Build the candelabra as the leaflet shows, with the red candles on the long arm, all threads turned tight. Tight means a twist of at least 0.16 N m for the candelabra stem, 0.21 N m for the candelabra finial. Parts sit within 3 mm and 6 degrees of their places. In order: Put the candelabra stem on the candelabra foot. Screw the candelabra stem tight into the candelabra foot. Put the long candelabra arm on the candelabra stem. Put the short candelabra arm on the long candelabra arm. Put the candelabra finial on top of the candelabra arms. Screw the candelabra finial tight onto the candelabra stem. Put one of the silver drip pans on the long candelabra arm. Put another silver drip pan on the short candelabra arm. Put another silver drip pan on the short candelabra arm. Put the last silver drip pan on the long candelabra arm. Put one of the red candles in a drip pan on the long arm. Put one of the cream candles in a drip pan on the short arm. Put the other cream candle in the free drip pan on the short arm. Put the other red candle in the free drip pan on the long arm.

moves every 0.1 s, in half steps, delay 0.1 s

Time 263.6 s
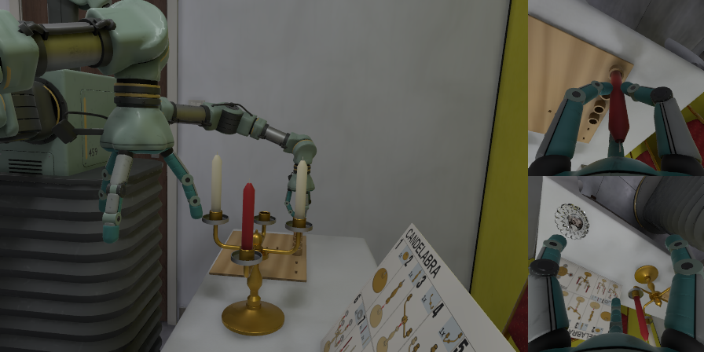C510 R457539383500600500511500599142t500418647i571541647m429541647e413498331 L536592586500600500567500574015t500517646i512493646m486492646e469510586

L496462498
L494446490
L489430480
L484422457
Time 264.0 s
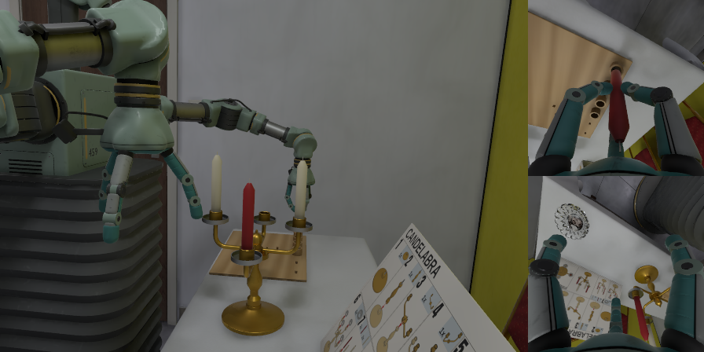C510 R457539383500600500511500599142t500418647i571541647m429541647e413498331 L536585585500600500567500574015t500517646i512493646m486492646e467506588

L475422433
L466428407
L461432390
L459436380498500500500
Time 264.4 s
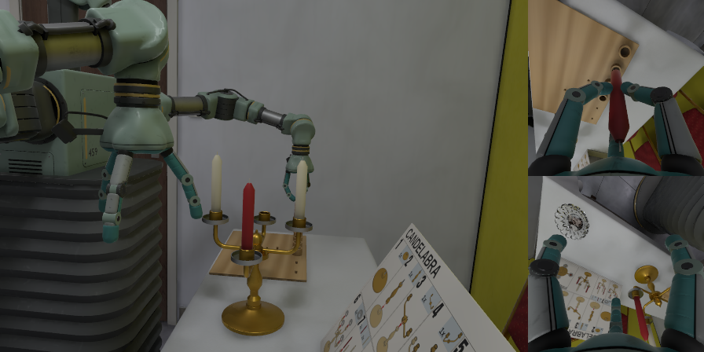C510 R457539383500600500511500599142t500418647i571541647m429541647e413498331 L532573572501600500567499574015t500517646i512493646m486492646e465498591

L457436376
L455436374
L455436374m514509492
L455436374
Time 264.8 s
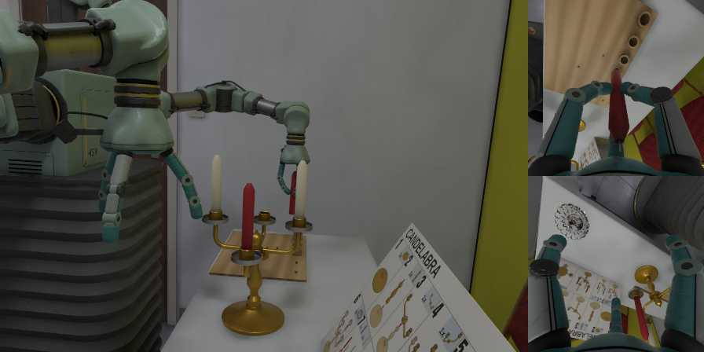C510 R457539383500600500511500599142t500418647i571541647m429541647e413498331 L526564554501600500567500574015t500517646i512493646m486492646e465494590

L457436374498500498500e526460459
L457434374
L457436376
L455436376
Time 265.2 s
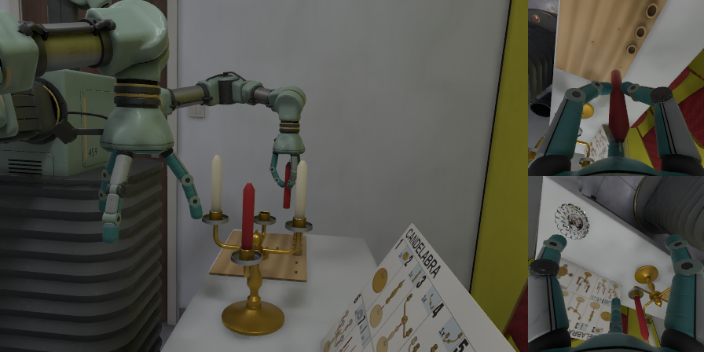C510 R457540383500600500511500599142t500418647i571541647m429541647e413498331 L519554533502600499567499574015t500517646i512493646m486492646e468487585

L457436376
L457436374
L455436374
L455436376498500498500
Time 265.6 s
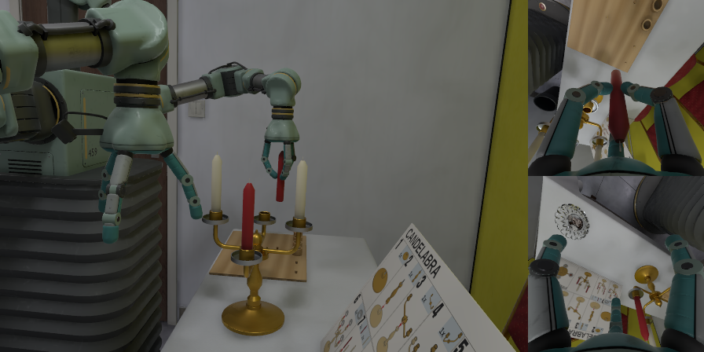C510 R457540383500600500511500599142t500418647i571541647m429541647e413498331 L512543510502600499567499574015t500517646i512493646m486492646e475479571

L457436378
L459442384
L461452394
L468484415
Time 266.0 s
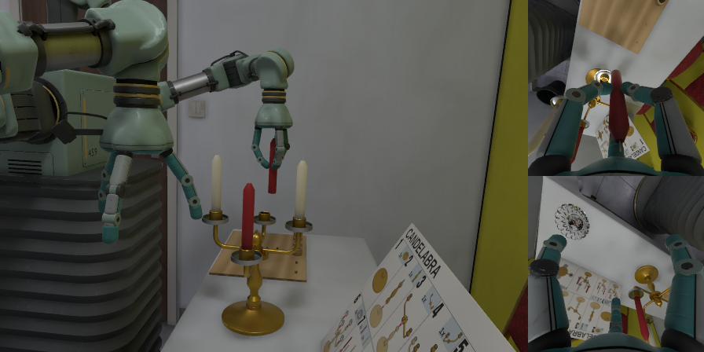C510 R457540383500600500511500599142t500418647i571541647m429541647e413498331 L506533490503600499567499574015t500517646i512493646m486492646e479473557

L475518437
L486542465
L493548486
L496534498
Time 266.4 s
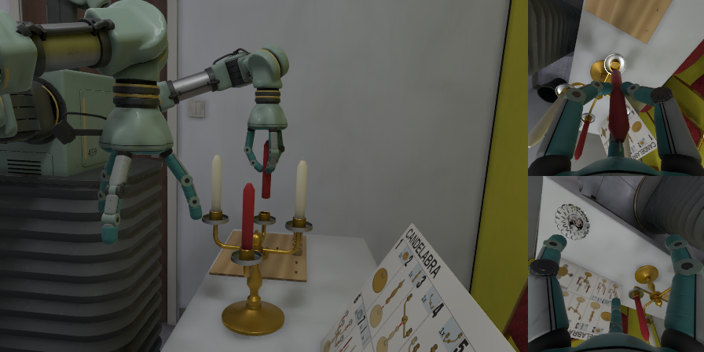C510 R457540383500600500511500599142t500418647i571541647m429541647e413498331 L503538482503600498567499574015t500517646i512493646m486492646e482475551

L496520502
hold
L498502502
L498500502
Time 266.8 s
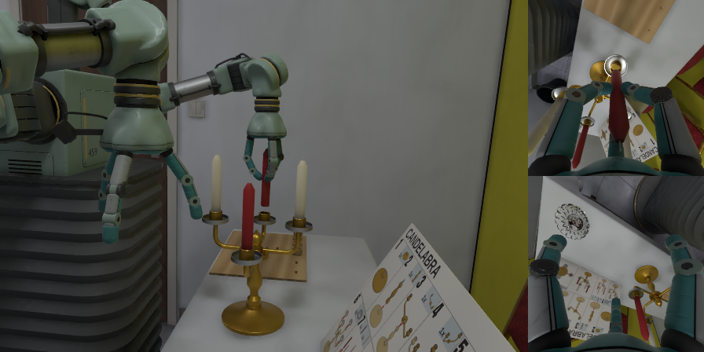C510 R457540383500600500511500599142t500418647i571541647m429541647e413498331 L503541482503600498567500574015t500517646i512493646m486492646e483477551

hold
L498500504
hold
hold
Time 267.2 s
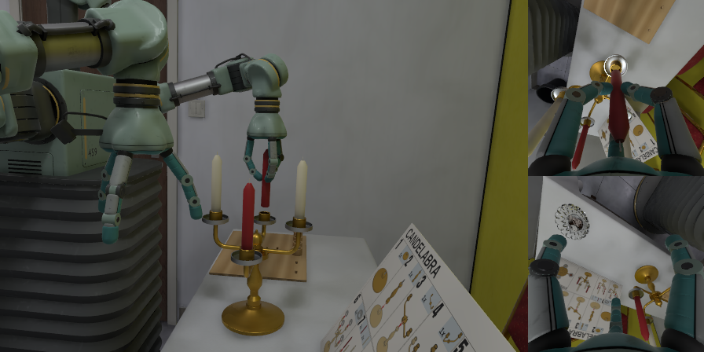C510 R457540383500600500511500599142t500418647i571541647m429541647e413498331 L503541482503600498567500574015t500517646i512493646m486492646e483477551

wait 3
L498498504
hold
hold
L496508504500500498500
L494518506500500496500
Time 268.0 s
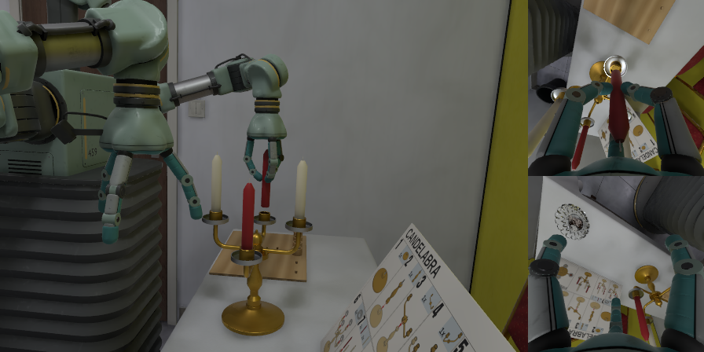C510 R457540383500600500511500599142t500418647i571541647m429541647e413498331 L503541482503600498567499574015t500517646i512493646m486492646e483477551

L494524506
L496524504
hold
hold
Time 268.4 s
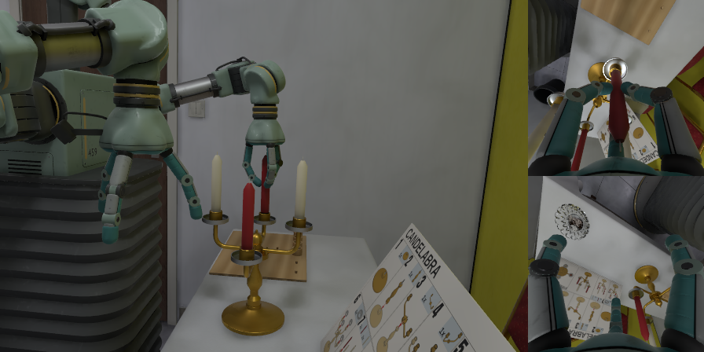C510 R457540383500600500511500599142t500418647i571541647m429541647e413498331 L503545483504600498567498574015t500517646i512493646m486492646e483479552

L498500502
hold
hold
L496506502e500498498
L496512502e502504498
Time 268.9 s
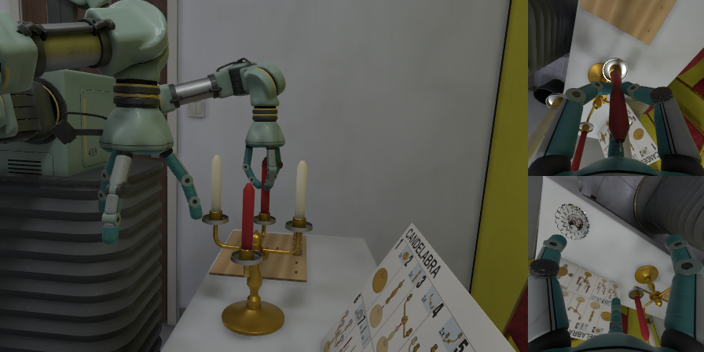C510 R457540383500600500511500599142t500418647i571541647m429541647e413498331 L503546482504600498567498574015t500517646i512493646m486492646e484480552

L498518502
L498518502
L498514502
hold
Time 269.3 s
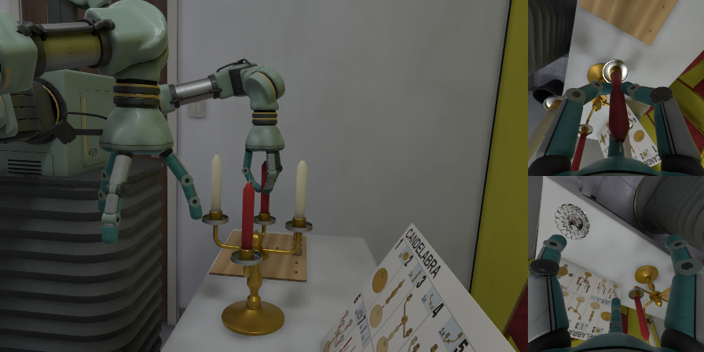C510 R457540383500600500511500599142t500418647i571541647m429541647e413498331 L503549482504600498567499574015t500517646i512493646m486492646e484481552

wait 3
L498496502t500494497i492505496m508505496
Lt500499500i499501500m501501500
L498494504t500501500i501499500m499499500
L498490504t500502500i502499500m498499500
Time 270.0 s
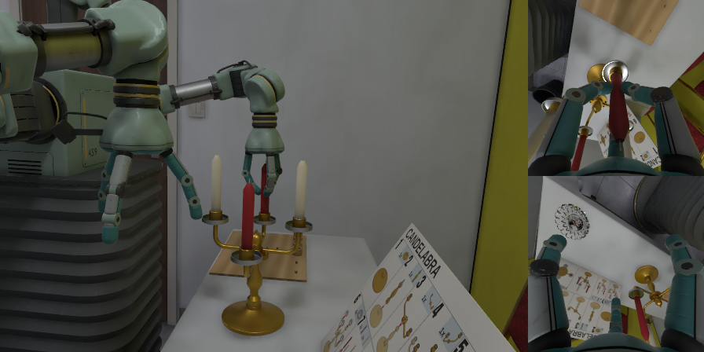C510 R457540383500600500511500599142t500418647i571541647m429541647e413498331 L502550482504600498567499574017t500518646i513493646m485491646e484481552

L498470504t500503499i503498499m497498499
L498446502t500507500i508495500m494497500
L498414502t500516500i515491500m487492500
L496392502t500516501i516491501m486492501
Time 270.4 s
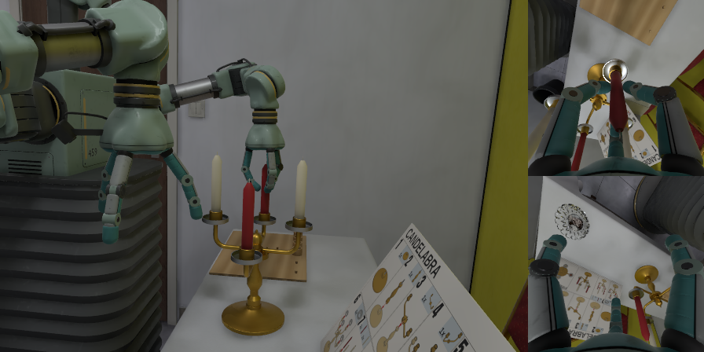C510 R457540383500600500511500599142t500418647i571541647m429541647e413498331 L503546483504600498567498574025t500521646i516491646m482490646e483479552

L496384502
L494388506i506496500
L487402521t500502500i503498500m497498500
L480416537500500502500
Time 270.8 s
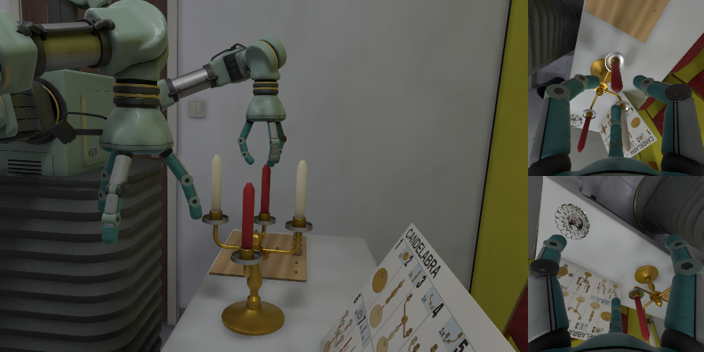C510 R457540383500600500511500599142t500418647i571541647m429541647e413498331 L502529483505600498567498574057t500537647i531482647m469482647e479469552

L467434559
L457448578500500504500
L446454594502500504500
L440456607
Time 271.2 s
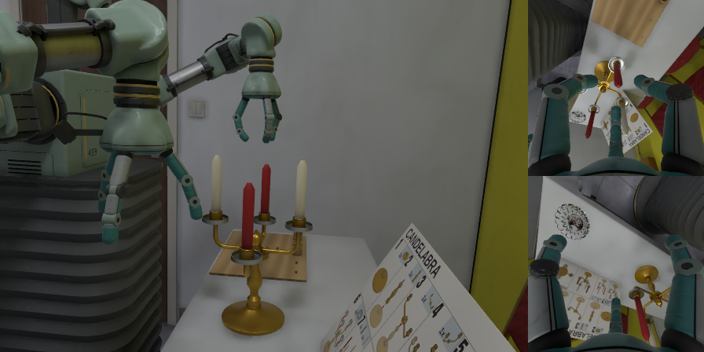C510 R457540383500600500511500599142t500418647i571541647m429541647e413498331 L497516492503600498567499574060t500538647i533481647m467481647e471462562

L437454611502500504500
L438458607502500504500
L446466596502500504500
L453480580502500504500
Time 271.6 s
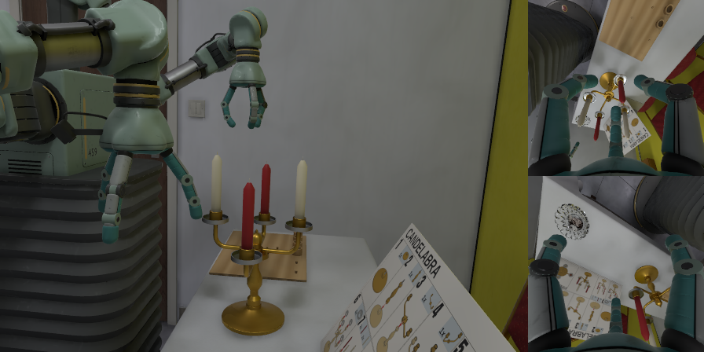C510 R457539383500600500511500599142t500418647i571541647m429541647e413498331 L487509509502600499567500574060t500538647i533481647m467481647e461460577

L467510559
L478536539
L487550523
L492546510
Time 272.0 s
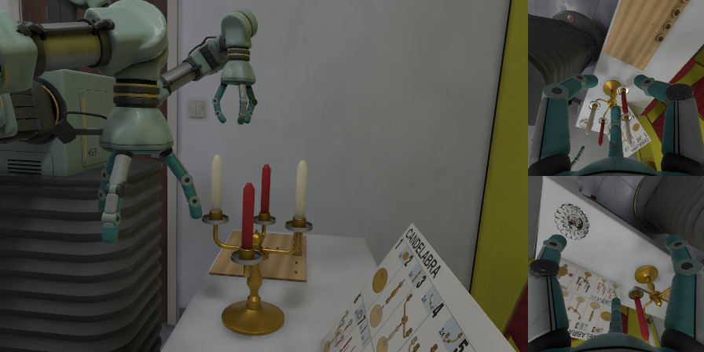C510 R457539383500600500511500599142t500418647i571541647m429541647e413498331 L482511519500600500567500574060t500538647i533481647m467481647e456464584

L496530504
hold
L498504500
hold
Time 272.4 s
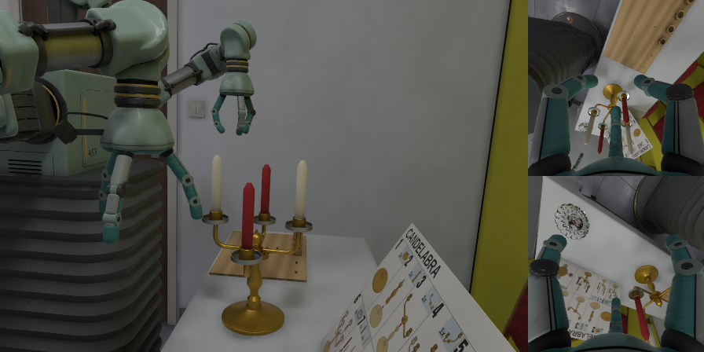C510 R457540383500600500511500599142t500418647i571541647m429541647e413498331 L482516520500600500567500574060t500538647i533481647m467481647e457466585

hold
hold
hold
hold
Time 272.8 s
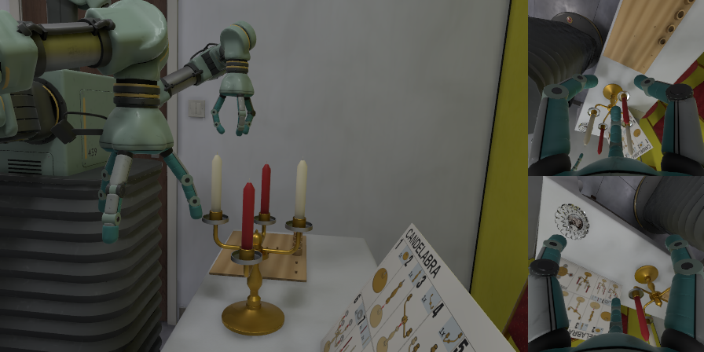C510 R457540383500600500511500599142t500418647i571541647m429541647e413498331 L482517520500600500567500574060t500538647i533481647m467481647e457466585

hold
hold
hold
hold
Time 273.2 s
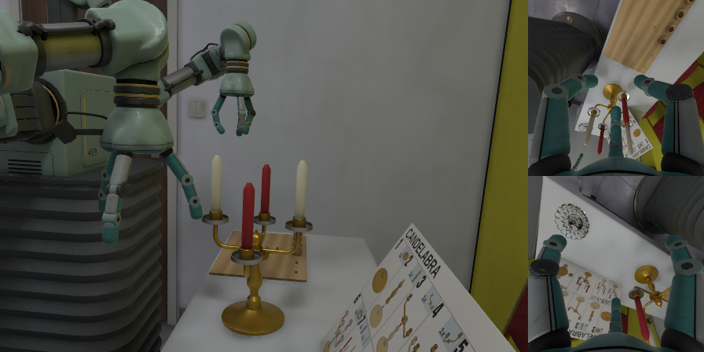C510 R457540383500600500511500599142t500418647i571541647m429541647e413498331 L482517520500600500567500574060t500538647i533481647m467481647e457466585

done
